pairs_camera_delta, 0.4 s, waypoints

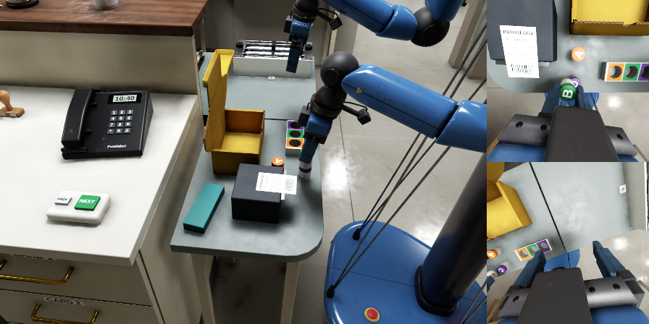R 150 -300 1047, -9 69 72, 28 -67 68, 94. L 154 -23 869, -17 70 69, 29 -63 72, 31. Base. Camera 657, -2 -75 -66

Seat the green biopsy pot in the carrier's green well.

R: position x=+0 y=+0 z=+0 | L: position x=-3 y=-98 z=+99 rotation rx=+0.3 ry=+0.2 rz=-0.1 grip=-4 | base forward=+0 left=+0 turn_left=+0.0
